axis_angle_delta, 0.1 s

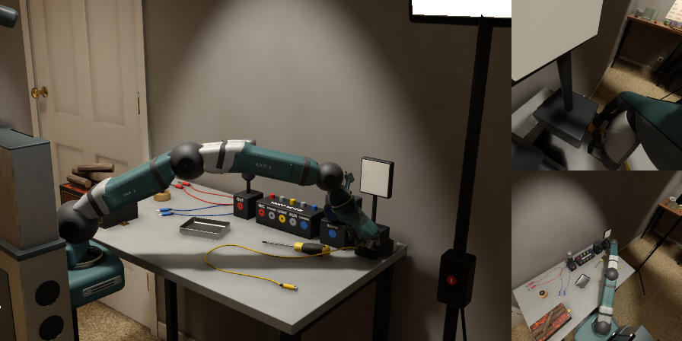R 598 -531 35, 37 28 -89, 5 -96 -28, 0, tips 14 36 106, 19 57 109, 7 45 63. Camera -638 -1293 669, 70 66 -28, 69 -73 1

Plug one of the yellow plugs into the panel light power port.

position: 0.1 0.1 -0.1; rotation: 0.10 0.01 0.99 0.3; gripper: 0.7; thumb: 0.0 -0.6 0.1; index: -0.1 0.5 0.0; middle: 0.0 0.0 0.0
